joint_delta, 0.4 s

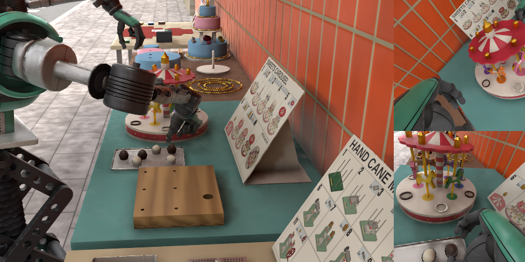R joints 82 66 -98 104 107 -32 1, 473 -157 33, -23 40 -89, 87 49 0, 40, tips 15 19 124, 24 74 125, 7 75 125, -10 40 66, -21 39 60. L joints 110 63 -98 78 115 -65 -34, 580 326 226, 0 0 -100, -69 72 0, 33, tips 16 -23 124, 24 -71 126, 6 -71 125, -10 -40 65, -22 -39 59. Torso joints 262. Base. Camera -222 -1306 573, 52 77 -37, 83 -56 -1

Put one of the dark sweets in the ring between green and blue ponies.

R504481464489501534494491t500505500i500496500m500495500r500500499l500500500 L502500501501500498501499t500501499m500500500r500500500l501500499 T498 B500500500
